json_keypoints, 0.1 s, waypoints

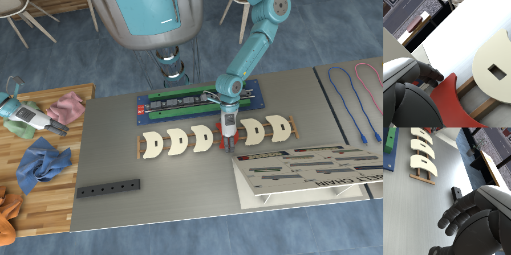R 446 -397 153, 0 0 -100, 59 81 0, 27, tips 15 26 124, 23 68 125, 6 68 125. L 511 216 19, 0 0 -100, -100 0 0, 96, tips 15 21 118, 21 -115 119, 5 -115 121. Base. Camera 751 121 736, -38 -5 -93, 11 99 -10
{"right": {"points": [446.4, -396.6, 273.0, 432.0, -415.8, 153.1, 459.8, -377.5, 152.9], "thumb": [15.0, 25.6, 124.4], "index": [23.4, 68.3, 125.0], "middle": [6.4, 67.6, 125.0]}, "left": {"points": [511.5, 216.5, 138.8, 453.1, 215.8, 19.0, 569.1, 216.0, 18.6], "thumb": [15.1, 20.6, 118.1], "index": [20.8, -114.7, 119.5], "middle": [4.5, -114.8, 120.6]}, "base": [0.0, 0.0, 0.000]}

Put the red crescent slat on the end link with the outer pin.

{"right": {"points": [446.5, -396.0, 272.9, 431.8, -415.5, 153.0, 460.1, -376.9, 152.8], "thumb": [15.2, 25.0, 124.4], "index": [23.4, 68.4, 125.0], "middle": [6.4, 67.5, 125.0]}, "left": {"points": [511.6, 215.3, 136.2, 453.0, 215.9, 16.5, 569.0, 215.6, 15.9], "thumb": [15.0, 20.7, 118.0], "index": [20.7, -114.7, 119.8], "middle": [4.5, -115.0, 120.5]}, "base": [0.1, -0.2, 0.000]}
